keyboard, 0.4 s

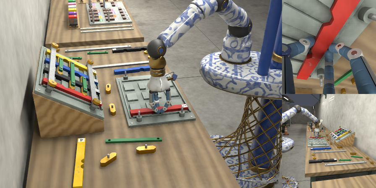R 75 749 1153, 6 99 -16, 19 -17 -97, 20, tips 0 -38 146, 7 4 146, -7 4 146. Base. Camera 784, 0 51 86, 100 0 0

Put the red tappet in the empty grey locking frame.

> r4 s1 z26 thumb 0 -14 0 index 17 9 0 middle -18 10 1
